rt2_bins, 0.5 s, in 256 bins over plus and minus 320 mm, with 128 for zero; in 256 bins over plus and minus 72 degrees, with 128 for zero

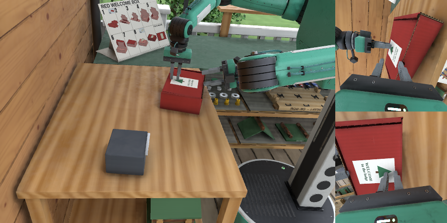R 659 -43 88, 1 1 -100, 100 -6 1, 15. L 533 -11 106, 96 -6 -29, -29 1 -96, 42. Base. Camera 734 1011 605, -5 -83 -55, -100 0 8

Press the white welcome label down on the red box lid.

0 114 129 131 128 128 128 219 132 171 145 129 145 128 46 128 128 128
